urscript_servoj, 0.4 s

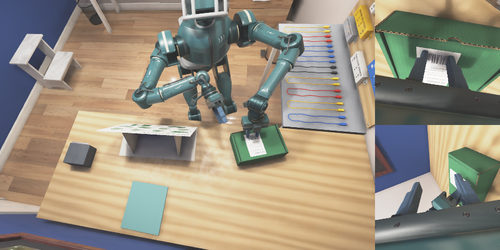R joints 89 34 -76 123 34 -84 -16, 527 -54 209, 89 19 -41, -41 -9 -91, 60. L joints 113 18 -115 76 -76 68 -134, 589 82 95, 28 -4 -96, 13 99 0, 34. Torso joints 295. Base. Camera 883 -205 1035, -42 -1 -91, 22 97 -11
servoj([1.5542, 0.5921, -1.3237, 2.1386, 0.5853, -1.4583, -0.2826]) # right
rq_move(116) # right
servoj([1.9761, 0.3133, -2.0133, 1.3258, -1.3239, 1.1841, -2.3323]) # left
rq_move(175) # left
set_torso([0.295])
set_base([0.000, 0.000, 0.0000])

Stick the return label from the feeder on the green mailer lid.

servoj([1.5542, 0.5911, -1.3242, 2.1388, 0.5844, -1.4593, -0.2821]) # right
servoj([2.0444, 0.3609, -1.9802, 1.3433, -1.2752, 1.2531, -2.3689]) # left
rq_move(92) # left
